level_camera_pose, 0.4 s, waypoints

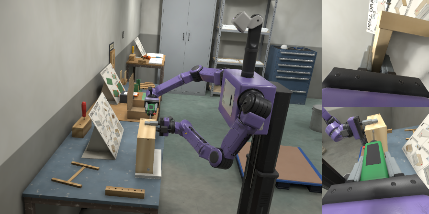R -15 671 1826, -1 24 -97, -100 0 1, 46. L -32 668 1578, -100 0 0, 0 100 0, 19. Base. Camera 878, 2 33 94, 100 -7 0
R496668706499524403400500501046 L492667645400500500500600500019 B500500500

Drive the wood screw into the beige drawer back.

R496667703500523403400500500036 L493667646400499500499600500000
